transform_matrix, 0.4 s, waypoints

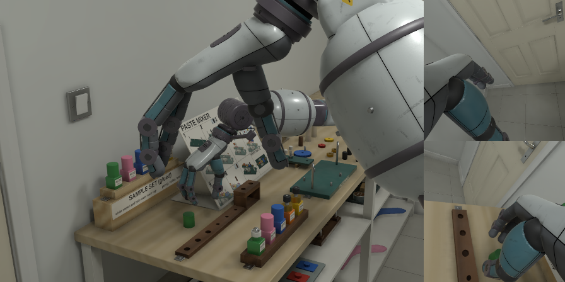R 765 -399 111, -1 1 -100, 90 43 0, 46, tips 21 25 153, 33 91 155, 9 91 154. L 698 398 518, 0 0 -100, -100 0 0, 119, tips 21 14 152, 30 -130 154, 6 -130 154. Base. Camera 681 991 733, 4 -95 -31, -100 -3 -3
right matrix: -0.425 0.905 -0.008 0.765 0.905 0.425 0.010 -0.399 0.013 -0.003 -1.000 0.111; gripper: 0.046; thumb: 0.021 0.025 0.153; index: 0.033 0.091 0.155; middle: 0.009 0.091 0.154
left matrix: 0.001 -1.000 0.000 0.698 -1.000 -0.001 -0.001 0.398 0.001 0.000 -1.000 0.518; gripper: 0.119; thumb: 0.021 0.014 0.152; index: 0.030 -0.130 0.154; middle: 0.006 -0.130 0.154
base: 0.000 0.000 0.000

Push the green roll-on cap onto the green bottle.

right matrix: -0.401 0.916 0.001 0.813 0.916 0.401 -0.003 -0.429 -0.003 0.000 -1.000 0.075; thumb: 0.022 0.025 0.153
left matrix: 0.001 -1.000 -0.001 0.699 -1.000 -0.001 -0.002 0.398 0.002 0.001 -1.000 0.518
